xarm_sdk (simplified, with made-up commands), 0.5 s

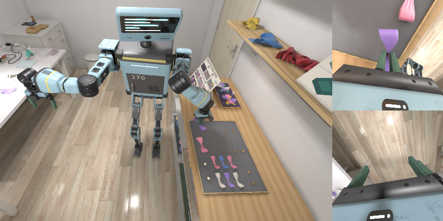R 376 -580 227, 0 0 -100, 0 100 0, 110. L 267 421 68, 0 0 -100, 24 -97 0, 11. Base. Camera 1105 131 969, -72 3 -69, -4 100 8
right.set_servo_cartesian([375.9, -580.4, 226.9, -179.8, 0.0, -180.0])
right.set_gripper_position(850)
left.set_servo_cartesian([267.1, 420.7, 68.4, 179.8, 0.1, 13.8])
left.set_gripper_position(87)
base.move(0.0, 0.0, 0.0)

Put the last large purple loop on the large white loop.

right.set_servo_cartesian([375.9, -580.2, 226.8, -179.8, 0.0, -180.0])
left.set_servo_cartesian([235.4, 510.6, 104.9, 179.8, 0.5, 4.7])
left.set_gripper_position(2)
base.move(0.1, 0.0, 0.0)
